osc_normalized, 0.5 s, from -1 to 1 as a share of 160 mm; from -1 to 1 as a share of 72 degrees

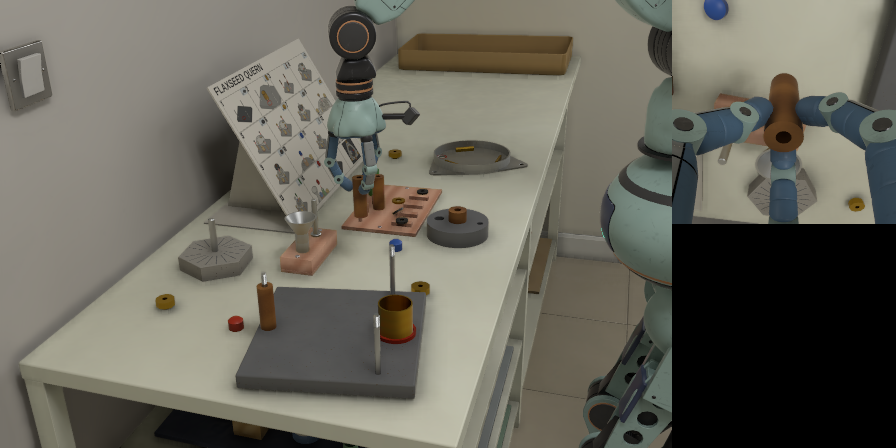R 497 193 162, -1 0 -100, 30 95 0, 18, tips 0 -17 146, 15 9 146, -15 8 146. Base. Camera 88 1356 647, 33 -85 -41, -94 -34 -5

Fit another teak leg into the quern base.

[-0.239, 0.674, 0.134, -0.003, -0.006, -0.012, 0.96, 0.000, 0.000, 0.000, 0.000, 0.000, 0.000, 0.000, 0.000, 0.000, 0.000, 0.000, 0.000]
